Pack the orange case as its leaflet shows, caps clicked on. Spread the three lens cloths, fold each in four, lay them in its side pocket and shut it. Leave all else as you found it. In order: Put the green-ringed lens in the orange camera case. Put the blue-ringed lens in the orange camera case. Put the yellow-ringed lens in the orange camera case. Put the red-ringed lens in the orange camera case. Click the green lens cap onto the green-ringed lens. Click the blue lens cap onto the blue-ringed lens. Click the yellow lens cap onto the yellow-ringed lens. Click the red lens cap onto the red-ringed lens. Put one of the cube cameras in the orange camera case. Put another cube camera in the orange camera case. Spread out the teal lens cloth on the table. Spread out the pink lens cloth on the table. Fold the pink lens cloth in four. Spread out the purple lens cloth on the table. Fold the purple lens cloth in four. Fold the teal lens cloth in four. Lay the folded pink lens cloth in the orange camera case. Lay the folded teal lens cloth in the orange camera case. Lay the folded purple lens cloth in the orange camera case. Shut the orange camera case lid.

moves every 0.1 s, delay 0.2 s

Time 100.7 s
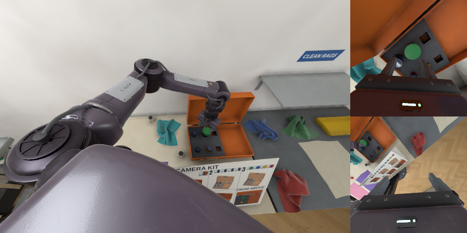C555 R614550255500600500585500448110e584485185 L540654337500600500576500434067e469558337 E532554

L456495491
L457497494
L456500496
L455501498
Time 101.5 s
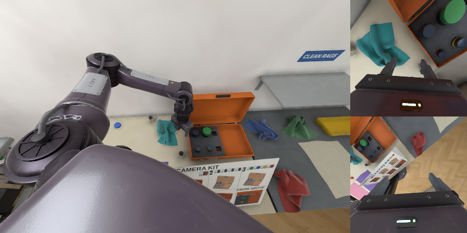C555 R614550255500600500585500448110e584485185 L502652332500600500575500434067e432555336 E532554

L457502504501498500500e462497483
L456503505500495501500e464496482
L457503506500491500500
L457503508500490500500
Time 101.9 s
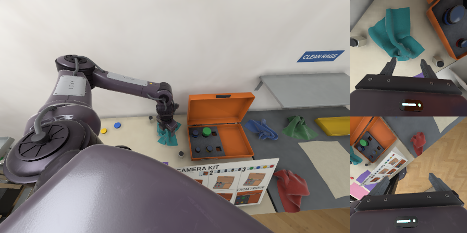C555 R614550255500600500585500448110e585485185 L483654334500600500577500436067e414553328 E532554

L456503509500490500500
L457503509500490500500
L457503508500490500500
L457503508500490500500
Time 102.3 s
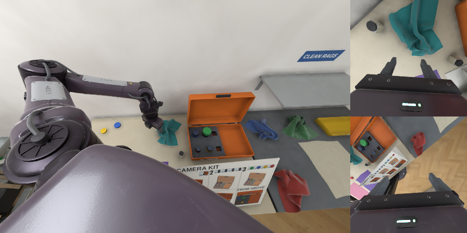C555 R614550255500600500585500448110e585485185 L464655338500600500586500448067e399552317 E532554

L458502509500490501500
L458502509500490501500
L458503509501490500500
L458504509501490500500
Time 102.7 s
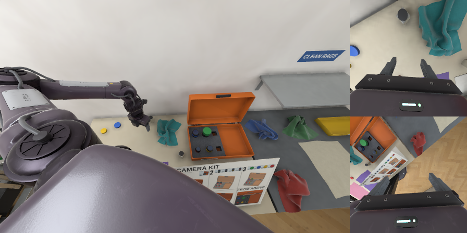C555 R615550256500600500585500448110e585485186 L445657342500600500592500462067e391550306 E532554

L458505510500490500500
L459506511500491500500
L460508513500491500500
L462511515500491500500
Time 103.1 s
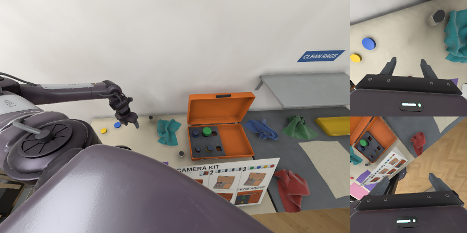C555 R615550256500600500585500448110e585485186 L426659347500600500597500477067e386548299 E532554

L462512515500491501500
L463512516501491501500
L464513516501491500500
L469511513500492500500
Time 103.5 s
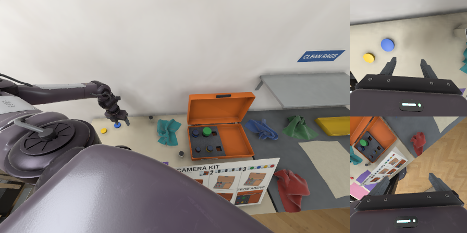C555 R615550256500600500585500448110e585485186 L409664354500600500600500490067e387549300 E532554

L476508510500494500500
L485504507501496500500
L491502503
L496500500500499501500
